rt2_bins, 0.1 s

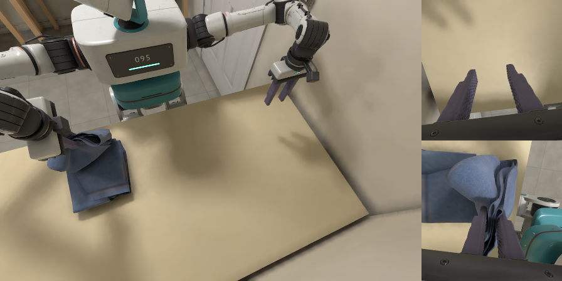R 331 -255 973, -30 0 -96, -95 2 30, 16. L 367 411 952, 0 0 -100, 0 -100 0, 50. Base. Camera 704 -29 1521, -40 24 -89, 37 93 9

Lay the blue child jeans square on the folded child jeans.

0 133 128 124 127 132 128 237 128 128 128 128 128 128 156 128 128 128
